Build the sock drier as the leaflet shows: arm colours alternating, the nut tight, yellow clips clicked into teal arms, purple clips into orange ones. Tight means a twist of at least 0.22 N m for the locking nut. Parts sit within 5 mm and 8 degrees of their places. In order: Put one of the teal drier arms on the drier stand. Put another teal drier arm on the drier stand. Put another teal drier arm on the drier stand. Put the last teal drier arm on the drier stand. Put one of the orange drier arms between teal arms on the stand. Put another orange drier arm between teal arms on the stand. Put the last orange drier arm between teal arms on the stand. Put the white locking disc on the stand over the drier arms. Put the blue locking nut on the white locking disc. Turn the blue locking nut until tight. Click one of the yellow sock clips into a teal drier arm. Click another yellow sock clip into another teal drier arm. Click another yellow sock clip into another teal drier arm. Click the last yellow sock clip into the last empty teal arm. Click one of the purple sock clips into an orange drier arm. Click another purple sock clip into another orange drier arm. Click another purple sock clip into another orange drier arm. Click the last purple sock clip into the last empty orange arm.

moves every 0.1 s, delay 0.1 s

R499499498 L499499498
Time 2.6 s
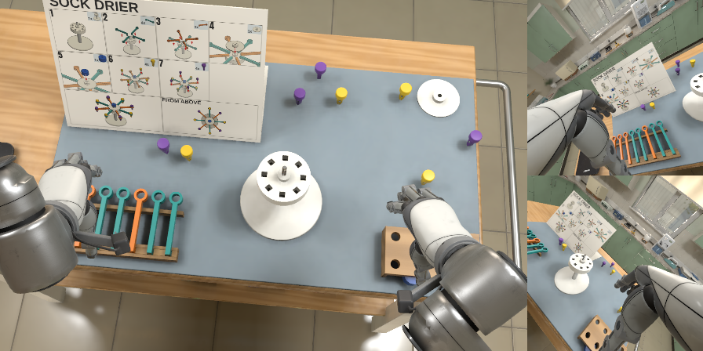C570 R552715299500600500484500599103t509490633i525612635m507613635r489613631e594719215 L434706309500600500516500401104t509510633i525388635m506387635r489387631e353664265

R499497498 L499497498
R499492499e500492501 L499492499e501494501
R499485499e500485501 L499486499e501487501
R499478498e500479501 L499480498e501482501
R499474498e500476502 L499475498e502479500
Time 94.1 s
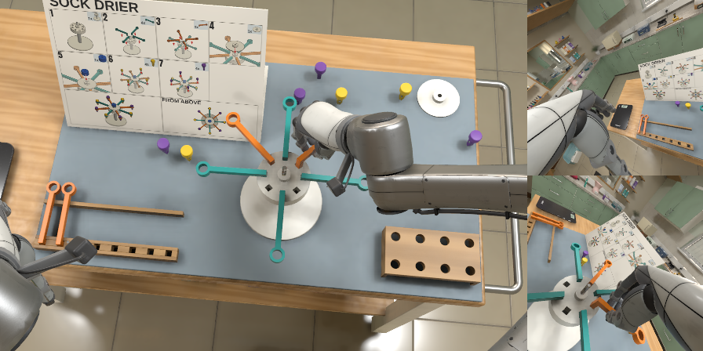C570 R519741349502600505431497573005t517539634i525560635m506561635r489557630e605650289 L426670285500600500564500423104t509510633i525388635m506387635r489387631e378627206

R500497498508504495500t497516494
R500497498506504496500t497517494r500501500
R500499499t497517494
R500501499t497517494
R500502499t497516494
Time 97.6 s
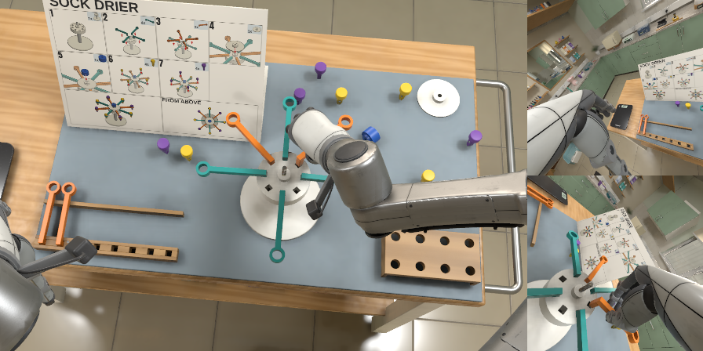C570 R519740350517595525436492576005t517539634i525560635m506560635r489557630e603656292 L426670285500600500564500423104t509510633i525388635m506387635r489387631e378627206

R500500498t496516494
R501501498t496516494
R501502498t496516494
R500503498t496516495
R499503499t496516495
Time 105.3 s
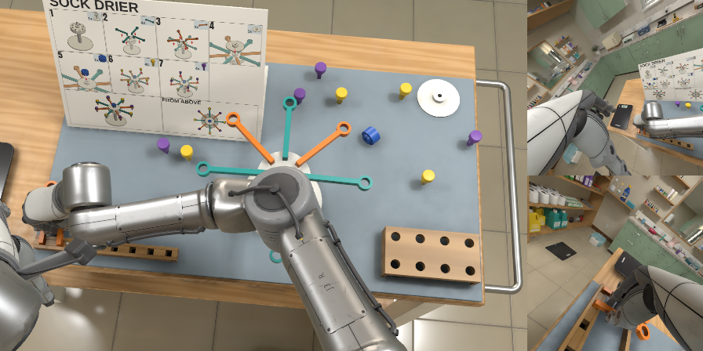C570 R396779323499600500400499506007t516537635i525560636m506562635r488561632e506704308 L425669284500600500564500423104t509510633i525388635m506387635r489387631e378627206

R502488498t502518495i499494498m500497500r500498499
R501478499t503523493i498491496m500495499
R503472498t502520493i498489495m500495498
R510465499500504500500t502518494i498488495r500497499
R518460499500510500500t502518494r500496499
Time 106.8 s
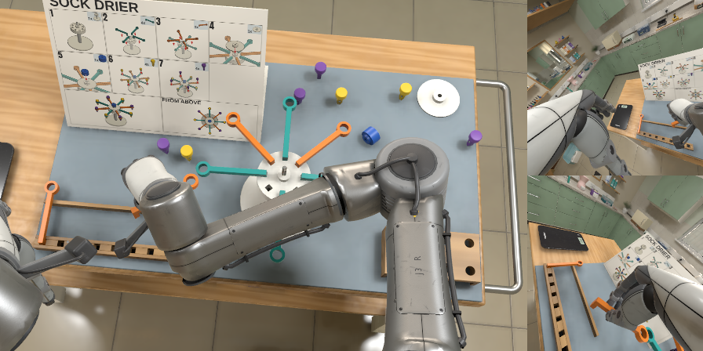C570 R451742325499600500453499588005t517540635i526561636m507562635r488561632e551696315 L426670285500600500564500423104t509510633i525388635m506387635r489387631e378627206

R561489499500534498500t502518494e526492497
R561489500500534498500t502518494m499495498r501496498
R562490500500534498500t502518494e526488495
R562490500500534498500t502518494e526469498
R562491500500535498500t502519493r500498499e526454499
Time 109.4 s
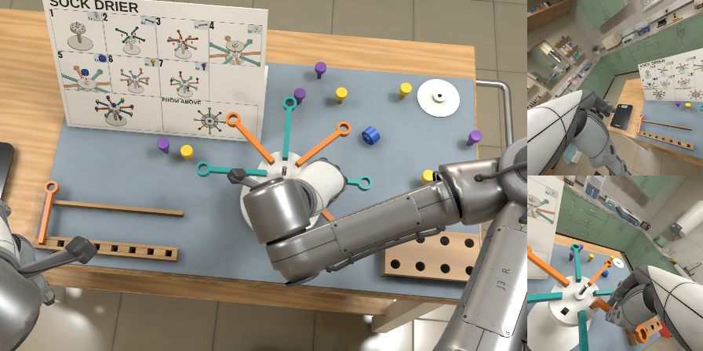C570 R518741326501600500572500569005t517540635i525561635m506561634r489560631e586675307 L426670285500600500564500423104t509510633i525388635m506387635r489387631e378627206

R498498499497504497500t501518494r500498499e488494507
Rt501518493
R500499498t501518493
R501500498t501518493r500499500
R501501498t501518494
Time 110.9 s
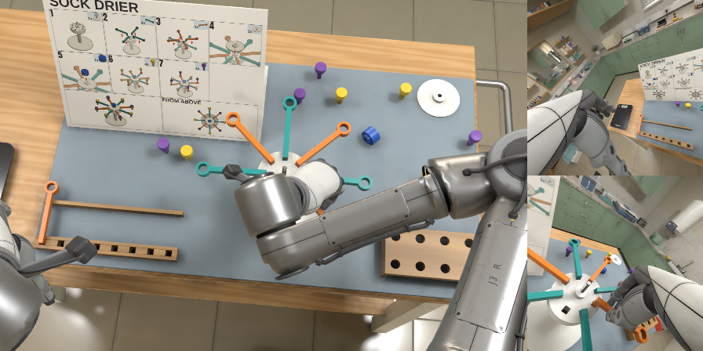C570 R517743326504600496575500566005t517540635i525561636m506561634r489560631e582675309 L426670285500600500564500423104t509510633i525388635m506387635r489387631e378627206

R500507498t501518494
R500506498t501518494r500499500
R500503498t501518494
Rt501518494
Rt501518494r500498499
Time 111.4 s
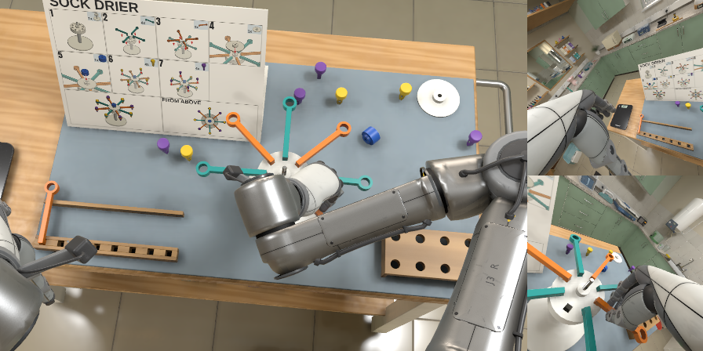C570 R517746326504600495576501566005t517540635i524561636m506561634r489560631e582676309 L426670285500600500564500423104t509510633i525388635m506387635r489387631e378627206

Rt501518494
Rt500514495i499491497m500496498
Rt500505499i500497499m500499500r500499500
Rt500499500i500501500m500501500r500501500
hold
Ri499501500m500501500r500502500
Rt500499500i500501500m500501500r500502500
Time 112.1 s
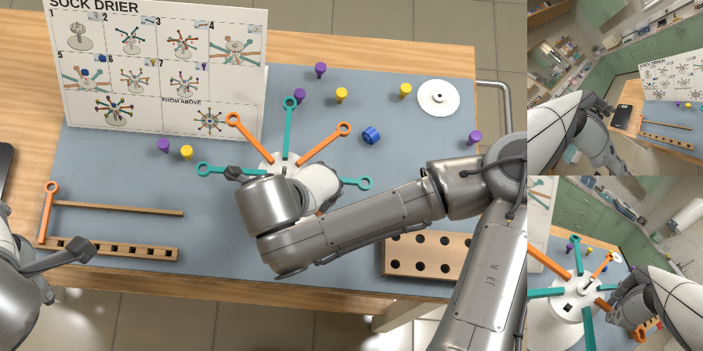C570 R517746326504600495576501566008t516538635i525562636m506562635r489560631e582676309 L426670285500600500564500423104t509510633i525388635m506387635r489387631e378627206

Rt500497500i500503500m500503500r500504500
Rt499494499i500505500m500506500r500506500
Rt499496499
Rm500503500
R500498499t500501500m500499501
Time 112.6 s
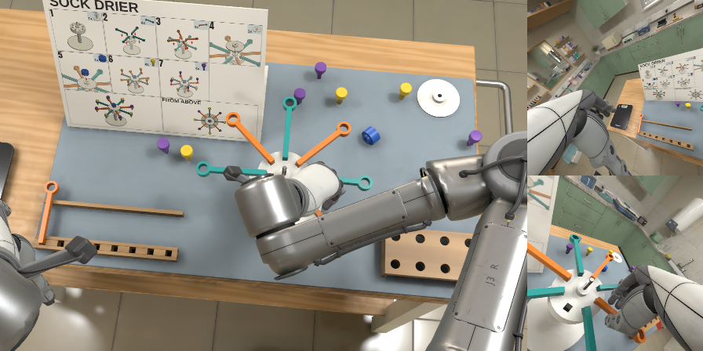C570 R517746326504600495576501566018t516533634i524567636m506568635r489567631e582677309 L426670285500600500564500423104t509510633i525388635m506387635r489387631e378627206

R500492499t500501500i500500499r500501500
R499486498m500499500
R494483498500498500500
R489482498500495500500e494493504
R483485498500491500500e490492506
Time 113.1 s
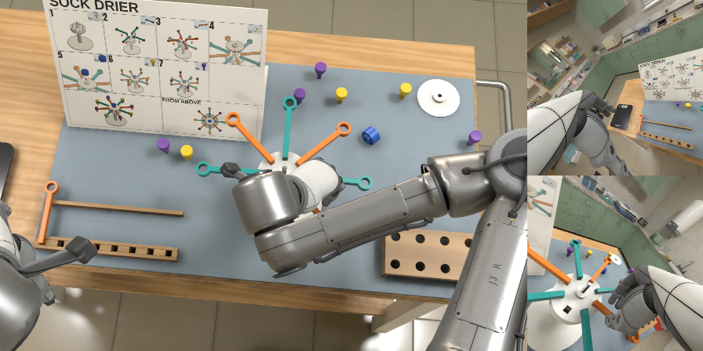C570 R516741326504600495574501567017t516534634i524568635m506567635r489568631e582674309 L426669285500600500564500423104t509510633i525388635m506387635r489387631e378627206

R478489498501488500500e485491508
R469493498501484500500e479499510
R460496498500480501500
R452500498500475501500
R447504497501472501500
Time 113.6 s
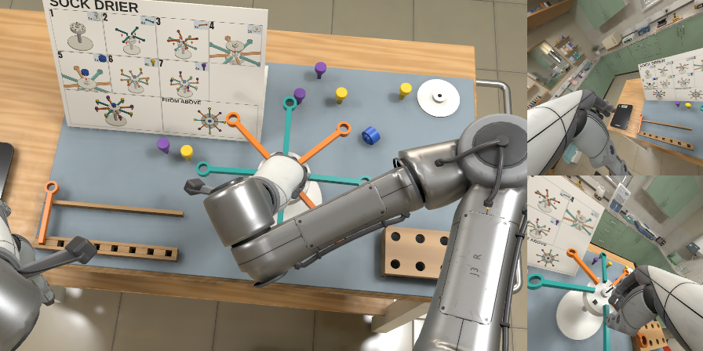C570 R500737326505600496552501586017t516534634i524568635m506567635r489568631e573673313 L426670285500600500564500423104t509510633i525388635m506387635r489387631e378627206

R444507497501470501500
R442510497500469502500e469514507
R442511497500469502500e471510506
R442512497501470502500e471510505
R442513497500470503500e473517502
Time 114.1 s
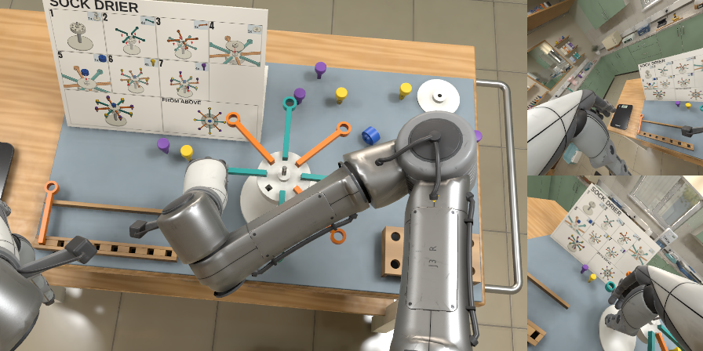C570 R469742325505600499498501600017t516534634i524568635m506567635r489568631e556680318 L426670285500600500564500423104t509510633i525388635m506387635r489387631e378627206

R443514497500469503500
R443514498500469503500
R442514498500470503500
R442514498500470503500
R443515497500469502500e469505499
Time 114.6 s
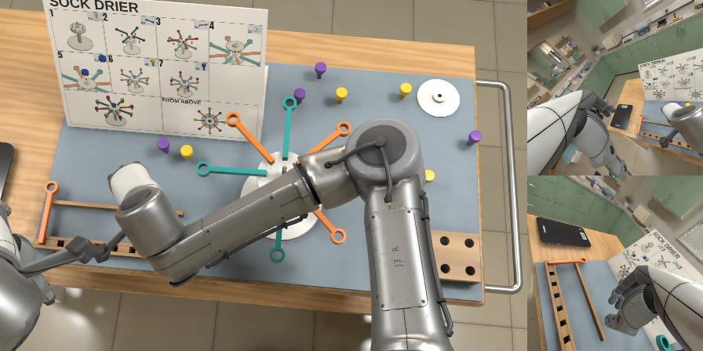C570 R438750324503600501445501584017t516534634i524568635m506567635r489568631e540687318 L426670285500600500564500423104t509510633i525388635m506387635r489387631e378627206

R444516498500469502500
R444516498499470503500
R444517498499471503500
R446518498499472502500
R452518499499475502500
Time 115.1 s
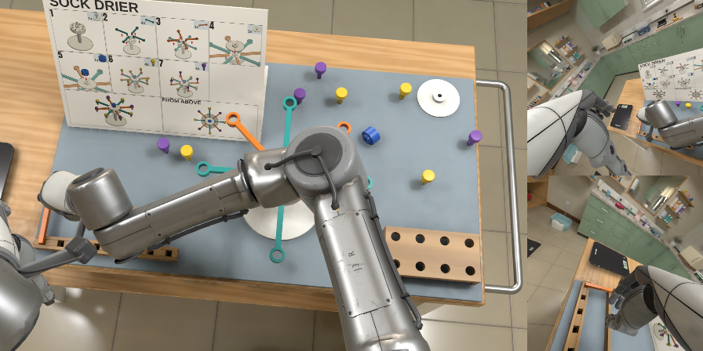C570 R408760324502600501409502542017t516534634i524568635m506567635r489568631e520689317 L426670285500600500564500423104t509510633i525388635m506387635r489387631e378627206

R459517499500479503500e455497487
R469515499500484502500e463498486
R479513499500488502500e470502487
R488513499500493502500
R494511499500497501500
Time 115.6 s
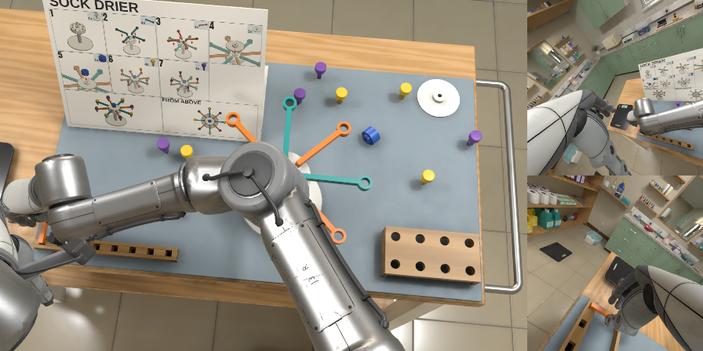C570 R390769323500600500401500510017t516534634i524568635m506567635r489568631e499687310 L425669285500600500564500423104t509510633i525388635m506387635r489387631e378627206

R498507499
hold
hold
hold
hold
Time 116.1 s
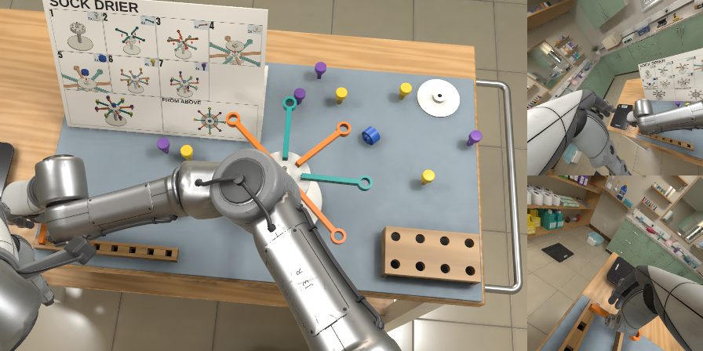C570 R389771324500600500400500509017t516534634i524568635m506567635r489568631e496689309 L425670285500600500564500423104t509510633i525388635m506387635r489387631e378627206

hold
R502499498
hold
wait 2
Re500508497
Re502519496
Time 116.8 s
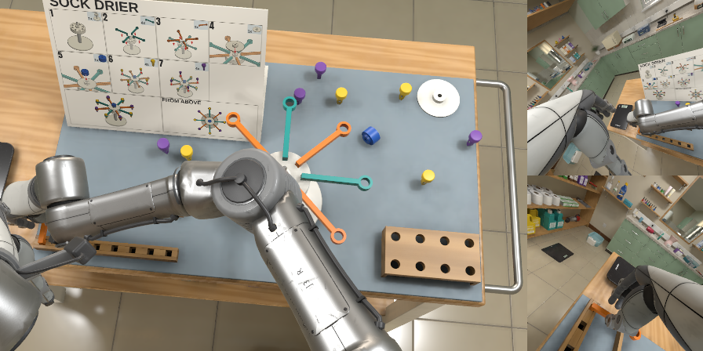C570 R389771324500600500400500509017t516534634i524568635m506567635r489568631e496689309 L425670285500600500564500423104t509510633i525388635m506387635r489387631e378627206

Re504527493
Re503530491
Re501529489
Re499529487
R501499499501499500500e498528486
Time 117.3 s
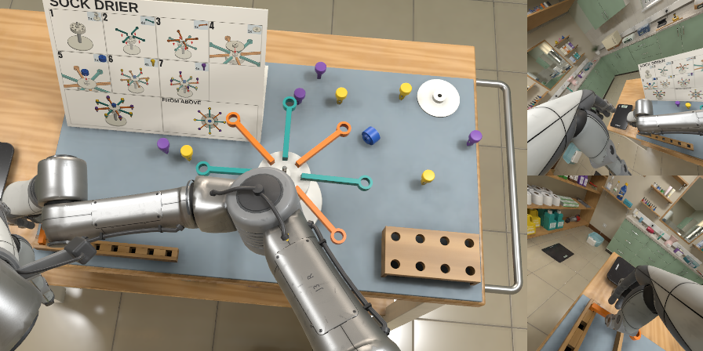C570 R389771324500600499400500509017t516534634i524568635m506567635r489568631e499702306 L425669285500600500564500423104t509510633i525388635m506387635r489387631e378627206

Re496521488
hold
hold
hold
R499507499
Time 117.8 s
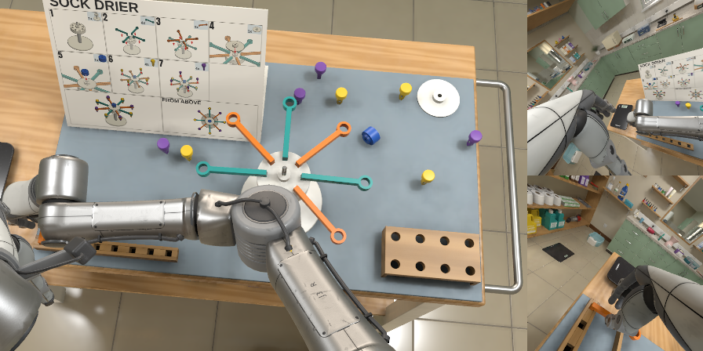C570 R389771324500600500400500508017t516534634i524568635m506567635r489568631e499710302 L425670285500600500564500423104t509510633i525388635m506387635r489387631e378627206

R498515499500499500500
R498518499500498500500
R499514499
R501507499
hold
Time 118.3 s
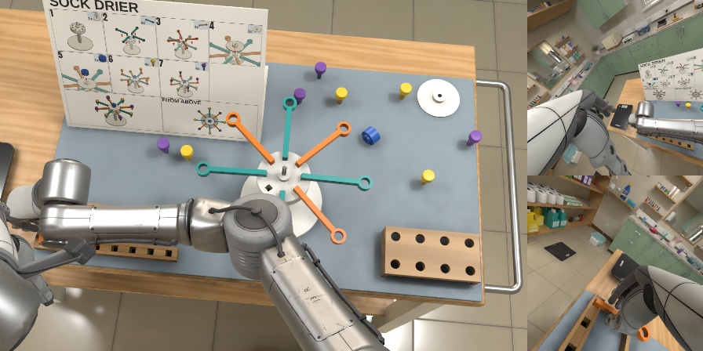C570 R388779324500600500400500506017t516534634i524568635m506567635r489568631e497712300 L425670285500600500564500423104t509510633i525388635m506387635r489387631e378627206

R501499498
hold
Rt500502500m500499500r500499500
R500501498t501505500i501496500m500496500r500496500
R499503498500501500500
R500502499t501505500m500495500r500496500
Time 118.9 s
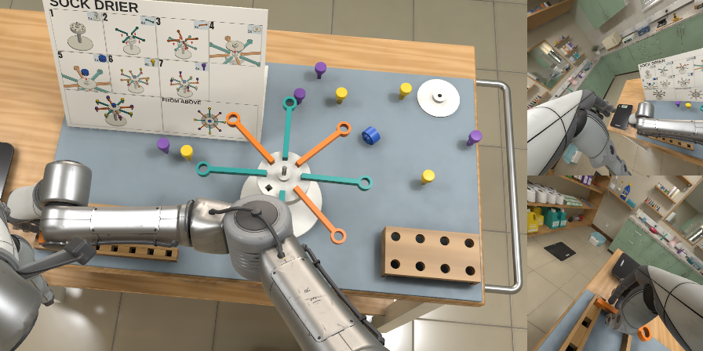C570 R388779324500600500400500506015t516536634i525567635m506566635r489567631e497713299 L425670285500600500564500423104t509510633i525388635m506387635r489387631e378627206

R501500499500500500500t501504500i500496500m500495500r500496500
Rt500499500i500496500m501500500r500495500
R501498499t500499500m500501500r500495500
R501491499t500503499i499500500m500499499r499500500
R501483499t501511497i499498499m499496499r500499500
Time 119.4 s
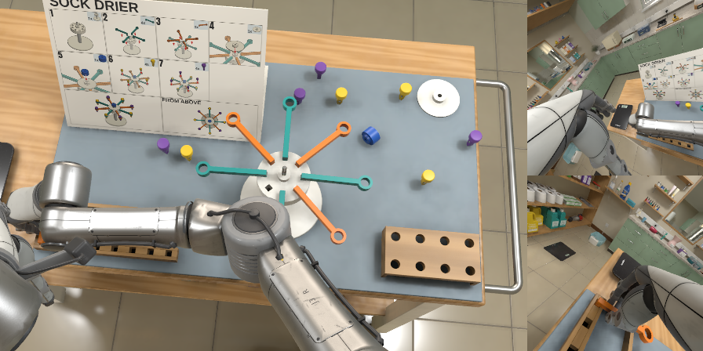C570 R388780324500600500400500507009t516537635i525561635m507563635r489561631e496713299 L425670285500600500564500423104t509510633i525388635m506387635r489387631e378627206

R501478499t502518494i499495497m500494498
R504476498500498500500t502519493i499491496m500494498r500497499
R513474499500492500500t502517494r500497499
R524474500500484500500t501516495i498490497r500496498
R537474501500476500500t501516495
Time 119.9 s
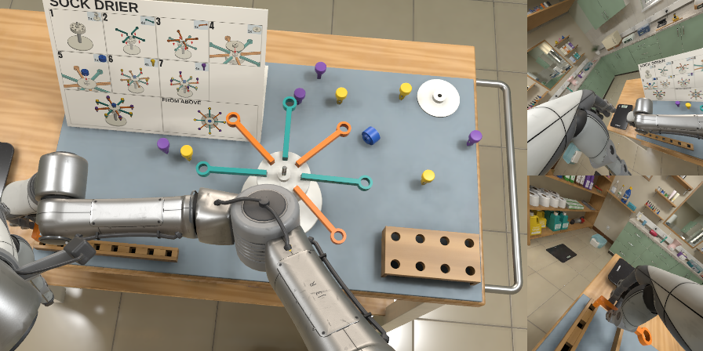C570 R390770324500600500400500502005t517541634i525562635m507561635r488561632e500709303 L425670285500600500564500423104t509510633i525388635m506387635r489387631e378627206

R548474501499470500500t501517494r500497499
R555474501499465500500t501517494r500499499
R557475501499462499500t501517494
R558476501499462499500t501517494r500498499
R558477500498461499500t501517494r500499500
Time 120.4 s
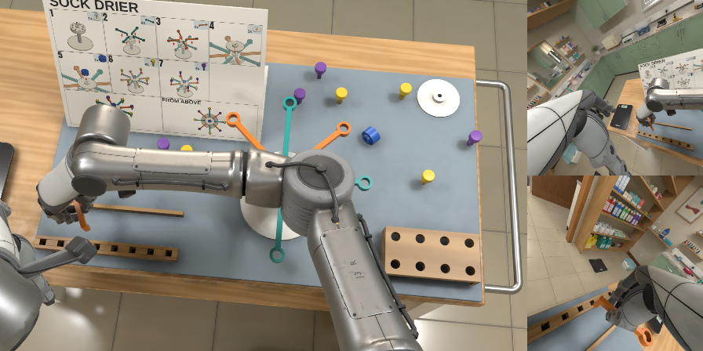C570 R415757325499600502414500448005t517540634i525562635m507561635r488560631e519700313 L426670285500600500564500423104t509510633i525388635m506387635r489387631e378627206

R558478501498461498500t501517494
R558479501499461498500t501517494e510481507
R559479501499461498500t501517494r500498499
R559479501499461498500t501517494
R559481500499461498500t501517494
